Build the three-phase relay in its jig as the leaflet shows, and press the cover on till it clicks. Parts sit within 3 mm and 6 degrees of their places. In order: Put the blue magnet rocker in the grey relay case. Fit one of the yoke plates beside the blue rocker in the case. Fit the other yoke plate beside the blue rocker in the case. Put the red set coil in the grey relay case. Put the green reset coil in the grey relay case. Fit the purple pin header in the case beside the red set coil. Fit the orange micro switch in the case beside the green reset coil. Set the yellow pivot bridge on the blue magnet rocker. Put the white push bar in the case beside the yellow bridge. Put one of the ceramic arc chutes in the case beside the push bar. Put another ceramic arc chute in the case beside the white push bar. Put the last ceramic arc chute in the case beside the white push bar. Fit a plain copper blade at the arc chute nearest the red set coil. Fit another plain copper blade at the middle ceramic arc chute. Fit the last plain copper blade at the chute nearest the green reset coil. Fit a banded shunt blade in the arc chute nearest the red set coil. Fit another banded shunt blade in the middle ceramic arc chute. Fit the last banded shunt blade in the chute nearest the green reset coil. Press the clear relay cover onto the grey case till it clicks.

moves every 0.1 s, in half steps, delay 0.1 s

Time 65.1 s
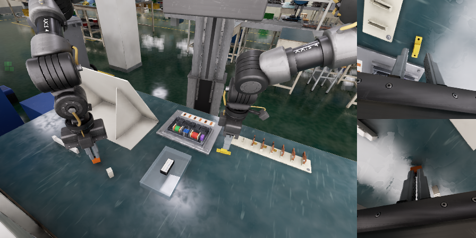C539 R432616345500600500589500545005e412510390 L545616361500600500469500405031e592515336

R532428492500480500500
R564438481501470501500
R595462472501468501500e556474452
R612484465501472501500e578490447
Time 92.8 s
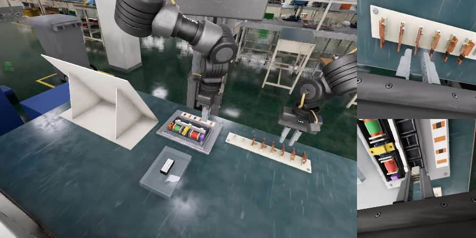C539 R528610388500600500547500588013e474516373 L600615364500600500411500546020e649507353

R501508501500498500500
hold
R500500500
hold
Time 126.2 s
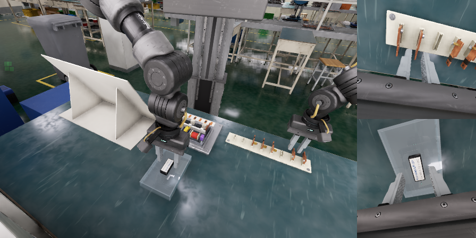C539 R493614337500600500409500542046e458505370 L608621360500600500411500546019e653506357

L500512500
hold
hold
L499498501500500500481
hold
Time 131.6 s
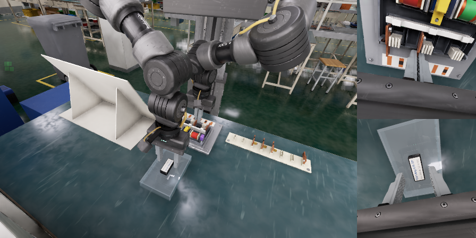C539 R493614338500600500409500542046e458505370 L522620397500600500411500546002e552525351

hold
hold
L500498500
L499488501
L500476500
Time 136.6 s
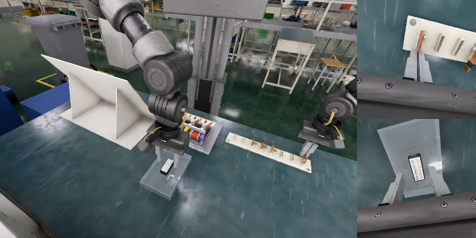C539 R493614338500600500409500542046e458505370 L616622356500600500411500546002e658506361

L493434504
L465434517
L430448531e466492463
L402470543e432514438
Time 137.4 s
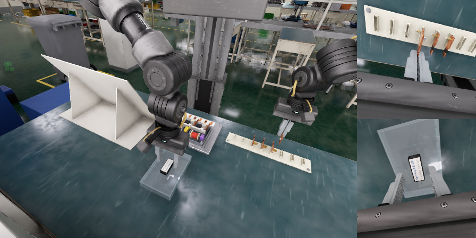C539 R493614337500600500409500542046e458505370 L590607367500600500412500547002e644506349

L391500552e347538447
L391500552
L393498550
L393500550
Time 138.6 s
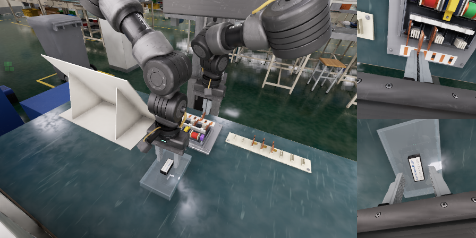C539 R493614338500600500409500542046e458505370 L526608397500600500412500547002e554516345

L412516541e439524553
L440522529e466532542
L469524515
L490518505
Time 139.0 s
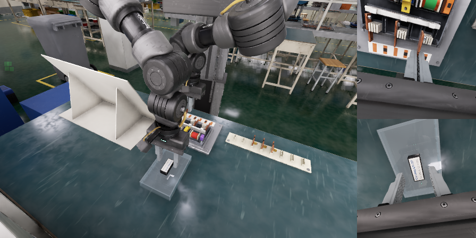C539 R493614338500600500409500542046e458505370 L510612404501600500412500547002e539520356

hold
hold
hold
hold
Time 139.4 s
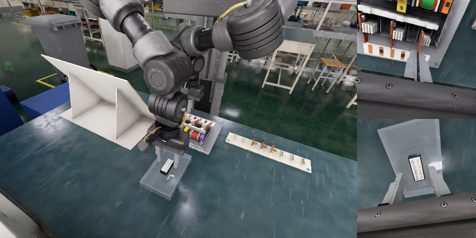C539 R493614338500600500409500542046e458505370 L510613404500600500412500547002e540520357

hold
hold
L501500499
hold
hold
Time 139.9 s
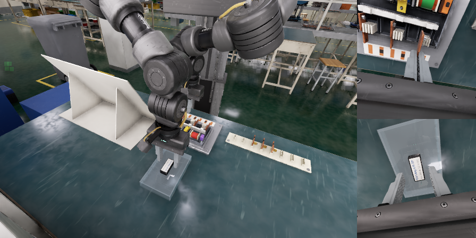C539 R493614338500600500409500542046e458505370 L510613404500600500412500547002e540520356

hold
L501508499
L500516497
L501524499
L500526500
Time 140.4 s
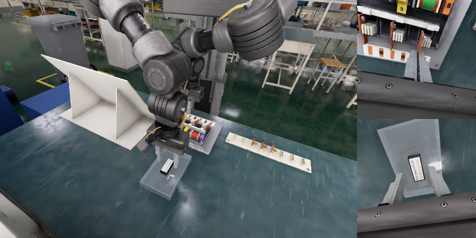C539 R493614338500600500409500542046e458505370 L510614404500600500412500547002e540521357

L500524503
L499518501
hold
L500502500
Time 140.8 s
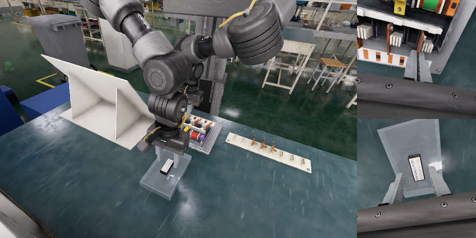C539 R493614338500600500409500542046e458505370 L510619404500600500412500547002e541525358

hold
hold
L499502499
L499504499
L499510499
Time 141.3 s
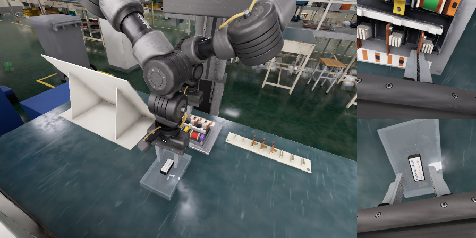C539 R493613338500600500409500542046e458505370 L510619404500600500411500547002e541525358

L500514500500500500511e509518505
Le509516505
L500504500
hold
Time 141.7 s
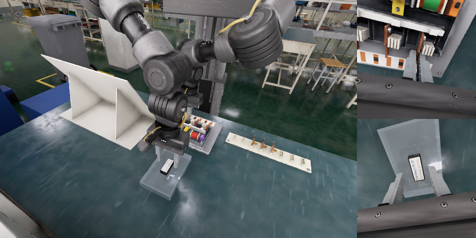C539 R493613338500600500409500542046e458505370 L510621404500600500411500547011e543527359

L500498500
L500488500
L501474499
L506454500
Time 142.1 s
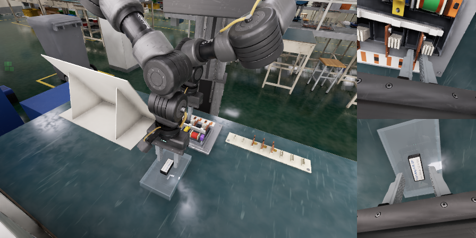C539 R493614338500600500409500542046e458505370 L510620404500600500411500546013e543527358

L517442494
L549452480
L587474463499500499503
L609492454
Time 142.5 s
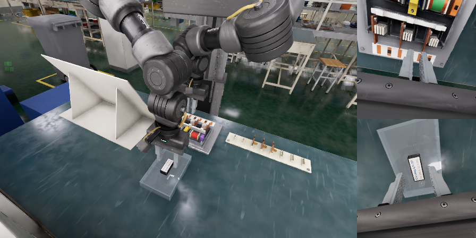C539 R493614338500600500409500542046e458505370 L519610400500600500411500547013e548520351

L613498453500500500504
L613500453
L610500455
L610500455e623486462
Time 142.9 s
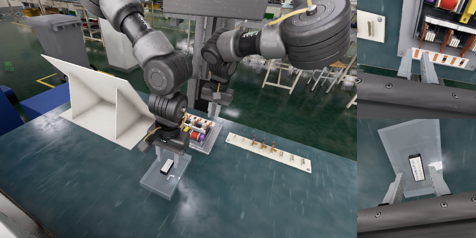C539 R493614337500600500409500542046e458505370 L541610391500600500411500547017e570520341

L610500455
L609500454
L610502455501500499503
L603508457e665490512
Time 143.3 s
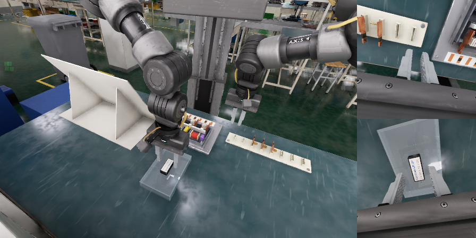C539 R493614338500600500409500542046e458505370 L560610383500600500411500547017e590517337

L592516463500500500500e658500530
L563524474
L535524486
L510516495
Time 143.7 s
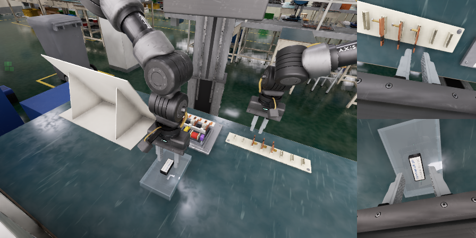C539 R493613338499600500409500542046e458505370 L577613376500600500412500547020e620516341

hold
hold
L500500500
hold
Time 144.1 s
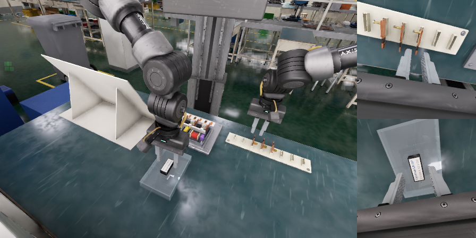C539 R493614338500600500409500542046e458505370 L577615376500600500412500547020e622517342

L500504500
L499514501
L496524502500498500500
L499532501
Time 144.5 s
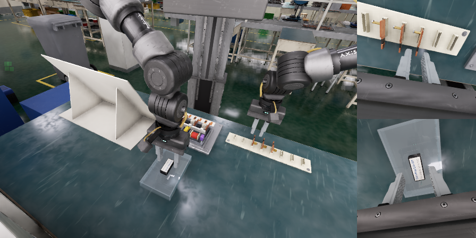C539 R493614338500600500409500542046e458505370 L577617376500600500411500546020e622518343

L500532500
L501526501
L500516500
hold
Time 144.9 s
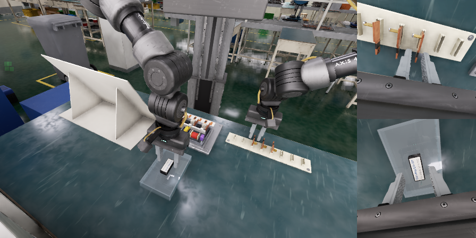C539 R493614338500600500409500542046e458505370 L577622376500600500411500546020e623522345

hold
hold
L500500500500500500480
hold
hold
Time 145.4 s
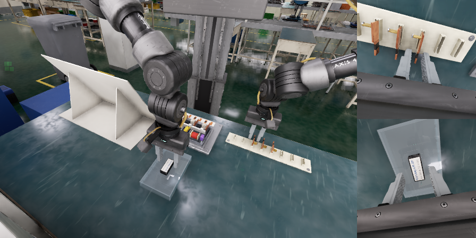C539 R493614338500600500409500542046e458505370 L577623376500600500411500546020e623522345

hold
hold
hold
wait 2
L500490500
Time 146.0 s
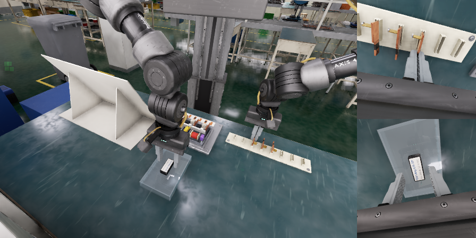C539 R493614338500600500409500542046e458505370 L577623376500600500411500546002e623522345

L500476500
L500456500
L494440503
L469436512
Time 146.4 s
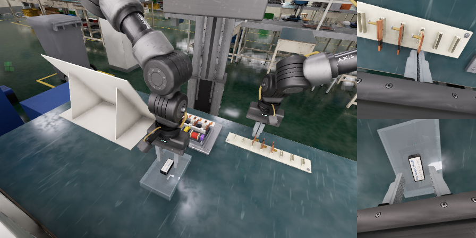C539 R493614338500600500409500542046e458505370 L577615376500600500411500546002e622518343

L439444525e394480461
L412464533e353496466
L398484539e341510482
L392496542e342516499
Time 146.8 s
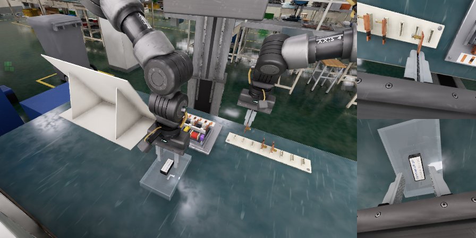C539 R493614338500600500409500542046e458505370 L562607382500600500411500546002e598516337

L391500543e348512511
L395500542e349494518
L398502541e361490526
L404508538e386500533
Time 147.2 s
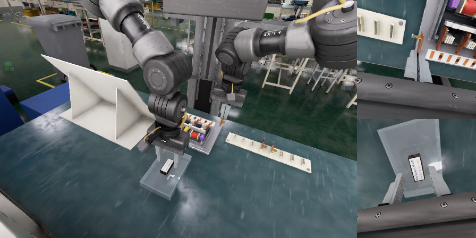C539 R493614338499600500409500542046e458505370 L543607389500600500411500546002e575517339

L415516532e420514535
L443524523
L473524511499502501500
L493516504
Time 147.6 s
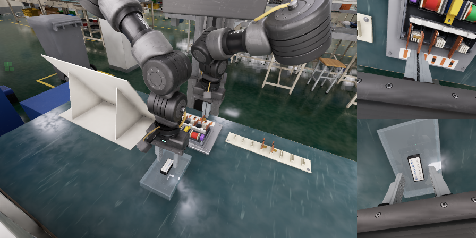C539 R493614338500600500409500542046e458505370 L528612395501600500411501546002e556520346

hold
hold
L500500500
hold
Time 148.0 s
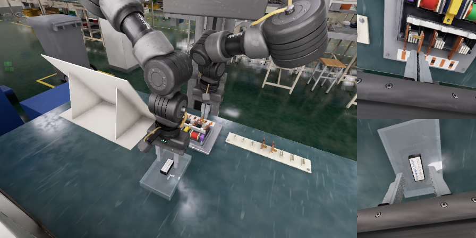C539 R493614338500600500409500542046e458505370 L528612395500600499412500547002e556521347

L499504499
L498512496
L498520496
L499526499
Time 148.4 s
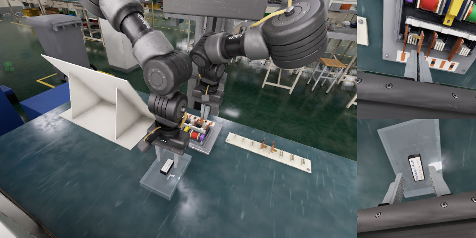C539 R493614338500600500409500542046e458505370 L528615394500600500412500547002e557522347

L499524501
L500520500
L500512500
L500506500
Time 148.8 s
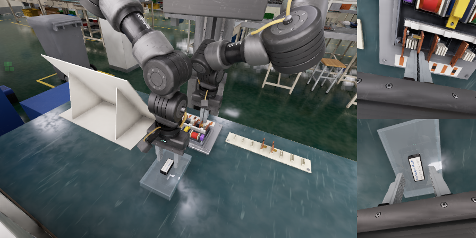C539 R493614338500600500409500542046e458505370 L527619394500600500412500547002e558524348

hold
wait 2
L500502500
L499504499
L499510499
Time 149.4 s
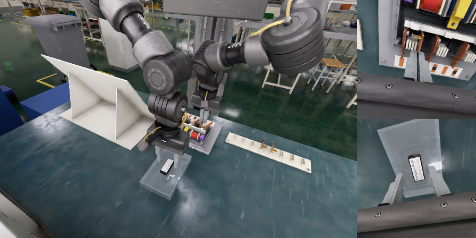C539 R493614338500600500409500542046e458505370 L527619394500600500412500547002e558525348

L499514499500500500511
hold
L500504500
hold
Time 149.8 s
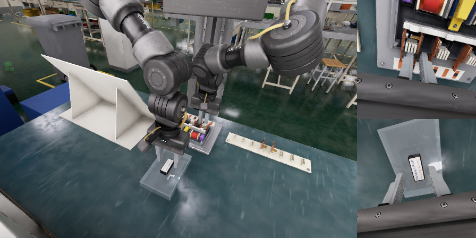C539 R493614338500600500409500542046e458505370 L527621394500600500412500547013e559526349

L501498501
L501488501
L501474499
L506454497
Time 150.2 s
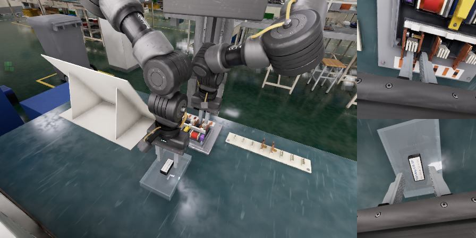C539 R493614338500600500409500542046e458505370 L527620394500600500412500547013e559526348

L517444494500500500503
L552454480
L588474465
L612492457e612480457
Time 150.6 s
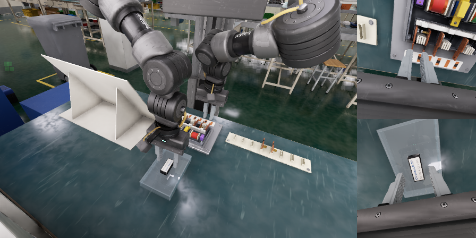C539 R493614338500600500409500542046e458505370 L534611392500600499412500547016e561520344

L616498455
L615500457
L612500457
L610500458501498499503e668488502
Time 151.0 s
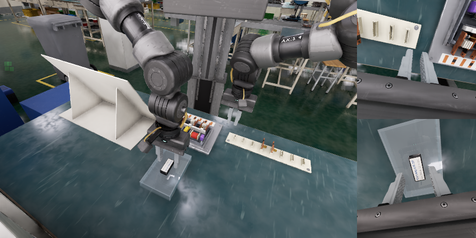C539 R493614337500600500409500542046e458505370 L559610382500600500412500547016e593516336

L609502457e680492521
L606508460e671488534
L594516464499500501503e641484539
L563522477
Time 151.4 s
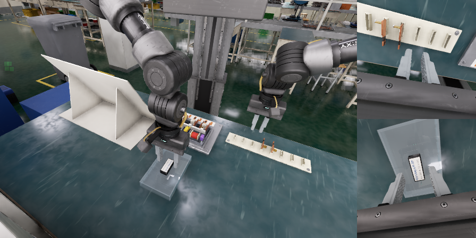C539 R493614338499600500409500542046e458505370 L580612374500600500411500546020e625513342

L533524485
L510516495
hold
hold
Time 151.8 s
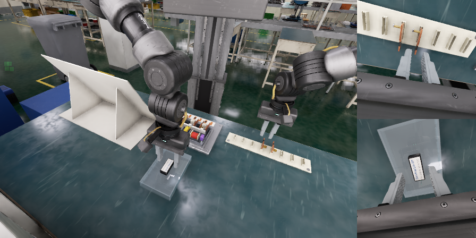C539 R493614338500600500409500542046e458505370 L584615372500600500411500546020e632513345

L500500500
hold
L500504500
L500512500
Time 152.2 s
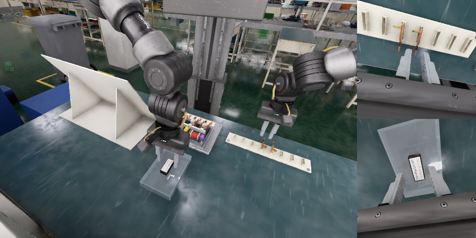C539 R493614338500600500409500542046e458505370 L584615372500600500411500546020e632514345

L500524500
L500532500
L501534501
L500526500
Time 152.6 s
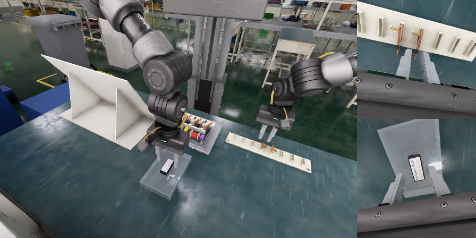C539 R493614338500600500409500542046e458505370 L585621372500600500411500546020e632517347

L500516500
L499506499500500500500
hold
hold
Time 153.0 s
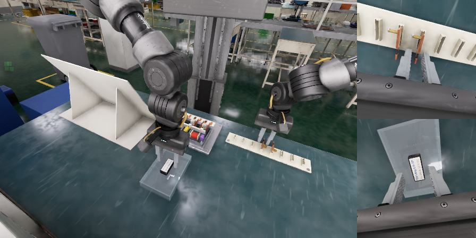C539 R493614338500600500409500542046e458505370 L585623372500600500411500546020e632519347

L500500503500500500480
hold
hold
L500500500
hold
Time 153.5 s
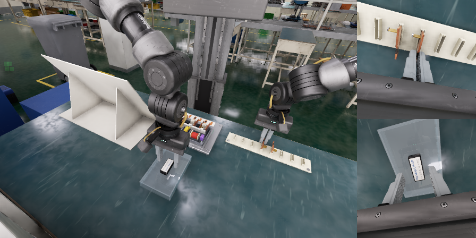C539 R493614338500600500409500542046e458505370 L585623372500600500411500546002e632519347

hold
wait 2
L500490500
L500476500
L499456499
